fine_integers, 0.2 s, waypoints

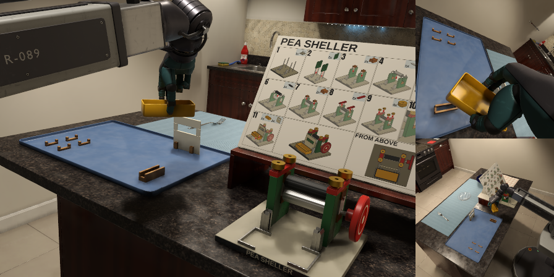R 626 158 193, 0 1 -100, 47 88 1, 49, tips 15 14 122, 24 78 123, 7 78 123, -8 29 71, -16 29 62. Base. Camera 88 -541 381, 67 69 -29, 73 -68 7
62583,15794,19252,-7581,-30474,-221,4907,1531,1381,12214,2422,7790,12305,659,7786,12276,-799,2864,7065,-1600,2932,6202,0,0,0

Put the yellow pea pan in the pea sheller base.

61295,10106,20322,-9297,-29961,-97,3440,1607,2806,11952,2353,6977,12239,620,6943,12101,-823,2852,6837,-1532,2992,6375,-1,4,4
